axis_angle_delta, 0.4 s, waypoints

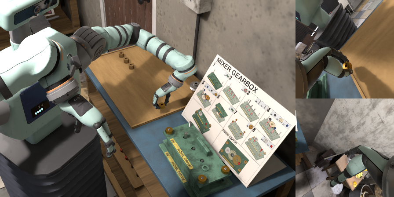R 432 -135 1312, 0 0 -100, 100 0 0, 81, tips 13 -10 103, 18 89 104, 3 90 105. L 225 429 894, 0 0 -100, 45 89 0, 20, tips 13 -23 104, 20 -54 105, 6 -56 105. Base. Camera 817 -455 1848, -46 60 -65, 80 60 0

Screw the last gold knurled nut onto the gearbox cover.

right position: 0.0 0.0 0.0; rotation: 0.97 -0.24 0.00 0.1
left position: 2.1 -0.7 2.8; rotation: -0.02 -0.01 1.00 17.5; gripper: 0.4; thumb: 0.1 -1.3 -0.3; index: 0.0 0.5 -0.1; middle: -0.1 0.7 -0.2
base: 0.0 0.0 0.0
